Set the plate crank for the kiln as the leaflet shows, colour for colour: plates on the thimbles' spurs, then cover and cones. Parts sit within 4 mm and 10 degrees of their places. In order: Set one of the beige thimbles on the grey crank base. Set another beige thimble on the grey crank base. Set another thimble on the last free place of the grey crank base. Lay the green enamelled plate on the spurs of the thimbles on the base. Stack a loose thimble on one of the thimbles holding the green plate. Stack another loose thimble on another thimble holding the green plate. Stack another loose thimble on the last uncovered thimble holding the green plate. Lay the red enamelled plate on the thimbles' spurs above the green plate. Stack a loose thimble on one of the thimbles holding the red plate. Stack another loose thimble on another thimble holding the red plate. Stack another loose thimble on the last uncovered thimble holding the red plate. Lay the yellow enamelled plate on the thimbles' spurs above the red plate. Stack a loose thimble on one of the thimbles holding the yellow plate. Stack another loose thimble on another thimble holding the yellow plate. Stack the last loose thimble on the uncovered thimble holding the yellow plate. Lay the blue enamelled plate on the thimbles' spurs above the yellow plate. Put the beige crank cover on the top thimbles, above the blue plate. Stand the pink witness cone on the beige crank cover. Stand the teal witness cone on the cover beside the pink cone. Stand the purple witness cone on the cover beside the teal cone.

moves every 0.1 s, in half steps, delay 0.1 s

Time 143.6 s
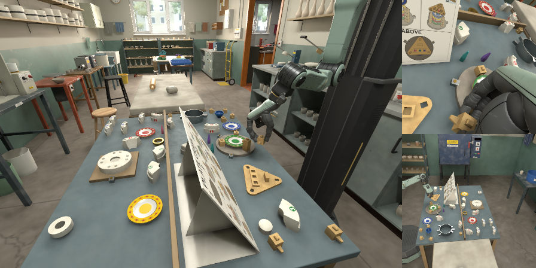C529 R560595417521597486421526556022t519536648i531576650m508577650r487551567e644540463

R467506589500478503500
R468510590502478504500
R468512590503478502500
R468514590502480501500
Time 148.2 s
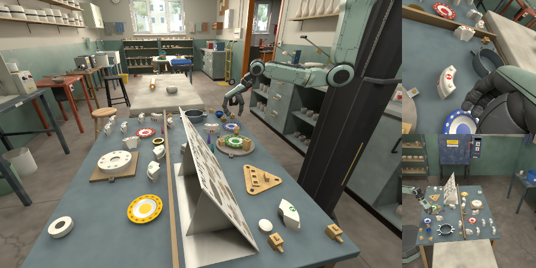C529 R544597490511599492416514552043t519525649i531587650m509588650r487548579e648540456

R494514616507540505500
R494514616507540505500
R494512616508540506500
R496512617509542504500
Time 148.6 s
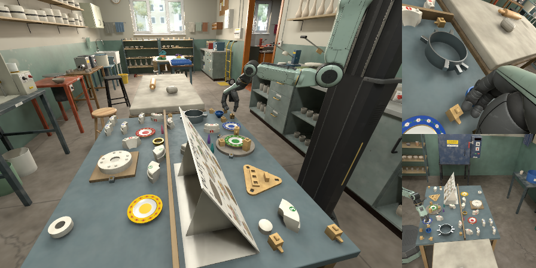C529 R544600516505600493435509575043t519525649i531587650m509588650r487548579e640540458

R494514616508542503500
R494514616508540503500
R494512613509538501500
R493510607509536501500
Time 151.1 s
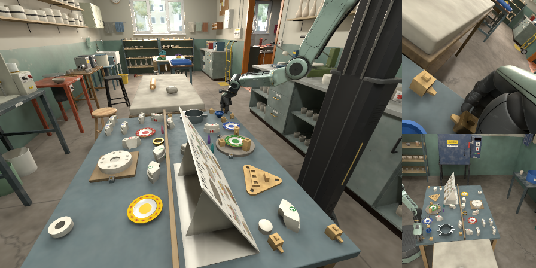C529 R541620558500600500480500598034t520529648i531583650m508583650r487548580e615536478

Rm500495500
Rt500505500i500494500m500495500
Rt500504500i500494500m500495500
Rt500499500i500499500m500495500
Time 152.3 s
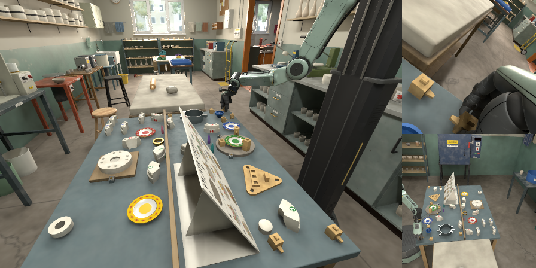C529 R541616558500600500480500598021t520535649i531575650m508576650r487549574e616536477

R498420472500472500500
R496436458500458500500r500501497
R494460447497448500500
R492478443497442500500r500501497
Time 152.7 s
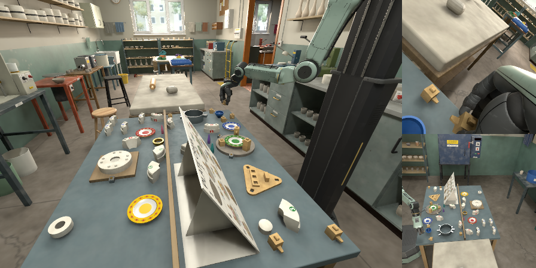C529 R540601551500600500456500590021t520535649i531575650m508576650r487550570e623538472

R492490443500440500500
R493498441499440502500
R492500438499442502500r500501499
R492502435497442500500
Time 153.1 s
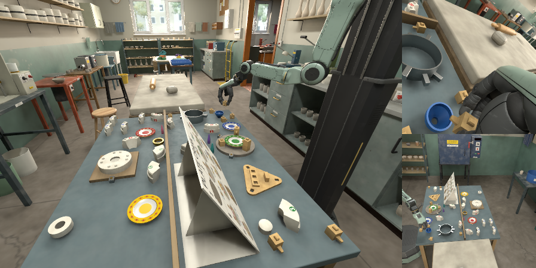C529 R538599538500600500421500561021t520535649i531575650m508576650r487551568e629539467

R491502433497440500500
R490502427497440500500
R491502423497442500500
R490502417499442502500
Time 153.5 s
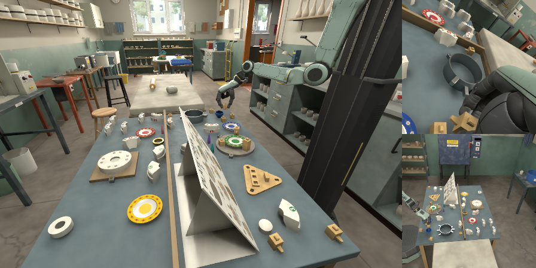C529 R536599522500600500402500521021t520535649i531575650m508576650r487551567e632540465

R488502413500442500500
R489502409498440499500
R486502405497440500500
R486504405497442500500
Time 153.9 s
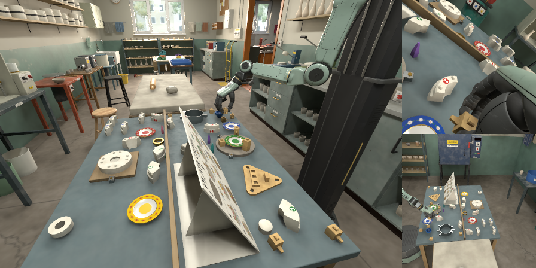C529 R533599503500600501403500476021t520535649i531575650m508576650r487551567e631540464

R488504406498442499500
R489504409498440499500
R489502411497440500500
R488502416497442500500
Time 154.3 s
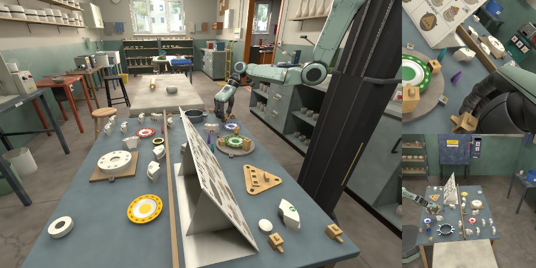C529 R530600482500600501423501436021t520535649i531575650m508576650r487551567e627539465

R489502419498442499500
R489504421498442499500
R488502423498442499500
R490502424497440498500
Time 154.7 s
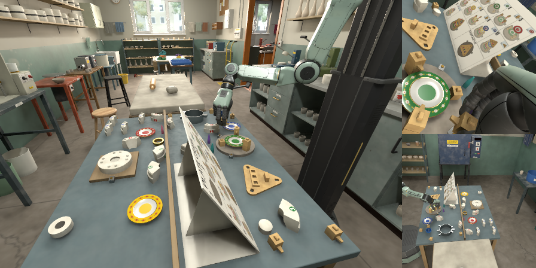C529 R528600465499600501459501409021t520535649i531575650m508576650r487551567e619538466

R490502427497442498500
R490502431498444499500
R490502434498446499500
R493502448498458499500
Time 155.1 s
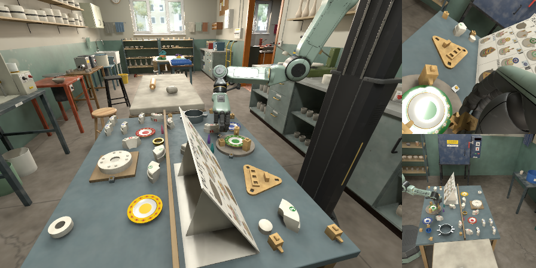C529 R525601449500600501502501400021t520535649i531575650m508576650r487551567e606535465

R495500465498472499500
R499500484497484500500
hold
hold
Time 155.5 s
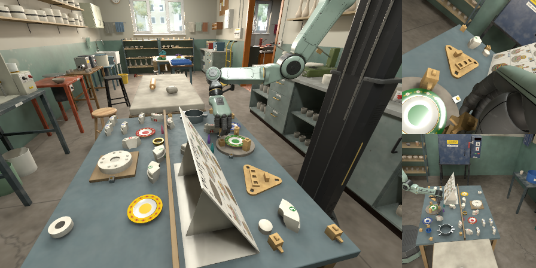C529 R524601442500600500521500402021t520535649i531575650m508576650r487551567e597531463

R500498500500502500500
hold
hold
hold
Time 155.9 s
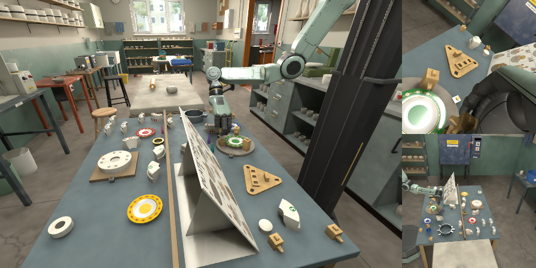C529 R524601442500600499521500402021t520535649i531575650m508576650r487551567e598532463

R499514502500502500500
R497528500500504500500
R497530500500504500500
R498526499
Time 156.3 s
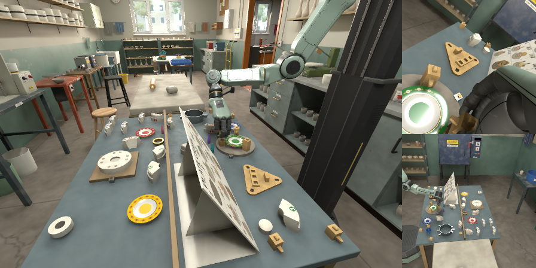C529 R524605442500600499519499402021t520535649i531575650m508576650r487551567e597531463

R500522500
R500516500
R500508500
hold
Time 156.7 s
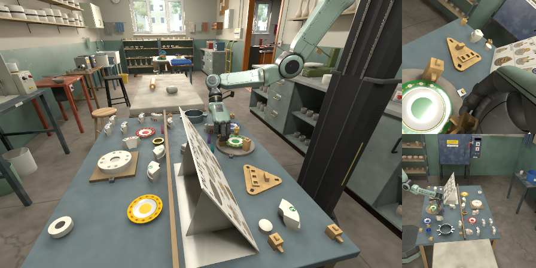C529 R524609442500600499518499402021t520535649i531575650m508576650r487551567e596531463

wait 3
Rt501509498i499495499m500496499
Rt501500500i500499500m500499500
Rt500499500i500501500m500501500
hold
Rt500500499i500501500m500501500
Rt500499500i500501500m500501500
Rt500496500i500506500m500505500r500500501
R500496500t500491500i500510500m500508500r500498506
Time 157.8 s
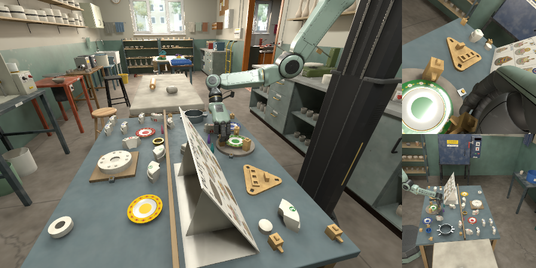C529 R524609442500600500518500402025t520533648i531577650m508577650r487551567e596531463

R500478500t500490500i500511500m500511500r500497508
R500456500t500490500i500511500m500511500r500497508
R500444500500508500500t500490500i500510499m500511499r500499506
R500444500498516499500t500489500i500511499m500511499r500500504
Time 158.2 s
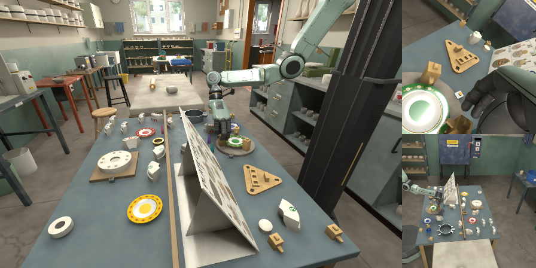C529 R524604442500600500518500402047t520522649i531589650m508589650r487548575e597531463

R502460501498524499500t500489500i500511500m500511500
R500478500501530498500t500489500i500511500m500511500
R500492500501528498500t500489500i500511500m500511500r500500501
R500498500500522500500t500489500i500511500m500511500
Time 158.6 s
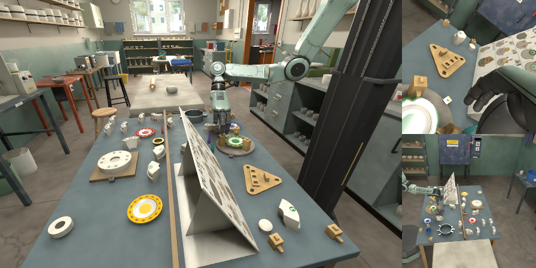C529 R524595443500600500501500400075t520509649i531603650m508603650r487548579e604534463

R499500502500522500500t500488500i500511500m500511500
R493498503500528500500t500489500i499510500m500511500
R486498510500538500500t500489499i499507501m500510500
R475494519499550502500i499505500m500509500
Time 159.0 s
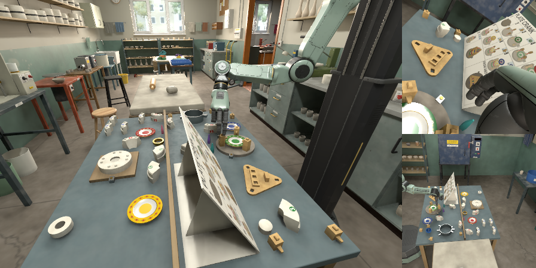C529 R523595443500600500481500402104t519494649i531618650m508617650r487548580e609536463

R463488525499554502500i500504499m500505500
R455484529500554500500i500504499
R455486529502556501500
R460490526502552501500
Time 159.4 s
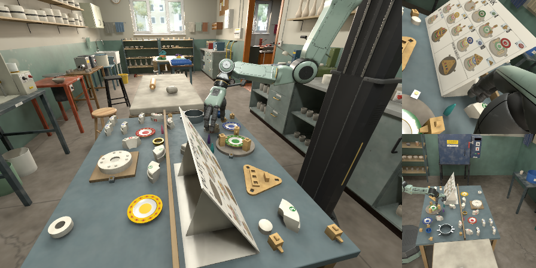C529 R516592448500600499444499417115t520487648i530624649m508625650r487548580e613537463

R471492516502540501500
R483494510502526501500
R492496504502514501500
hold
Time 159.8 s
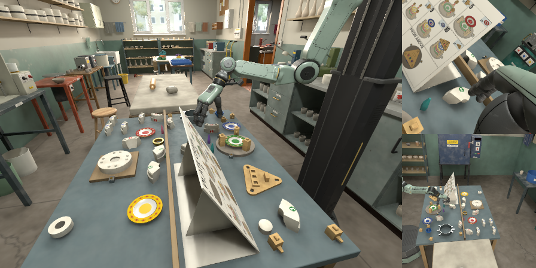C529 R509590452500600500421500438115t520487648i530626649m508625650r487548580e614537463

R500500500
hold
hold
B506500502
B516500504
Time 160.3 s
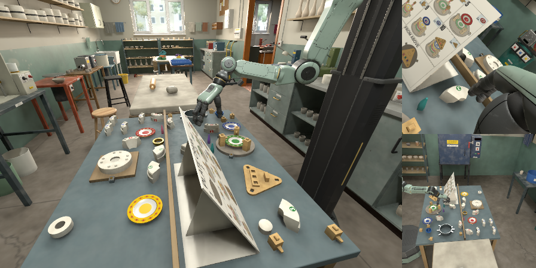C529 R509590453500600500420500440115t520487648i530626649m508625650r487548580e615537462

B527500507
B537500509
B546500511
B551501513
